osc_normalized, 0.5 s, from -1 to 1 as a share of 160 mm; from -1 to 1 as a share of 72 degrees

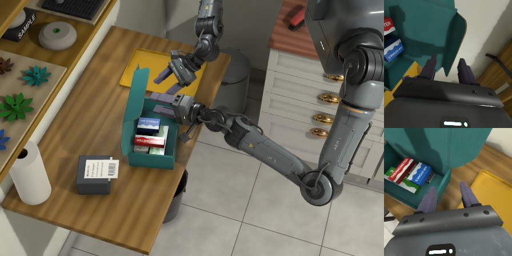R 533 -153 95, 75 14 -64, 31 -94 16, 57. L 569 23 227, 84 -53 -14, 16 -2 99, 51. Base. Camera 652 1197 1620, -10 -60 -79, -99 15 1

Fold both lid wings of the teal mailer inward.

[-0.021, -0.039, 0.151, 0.012, 0.002, 0.002, -0.21, -0.010, 0.315, -0.114, -0.121, 0.241, 0.071, -0.08, 0.000, 0.000, 0.000]
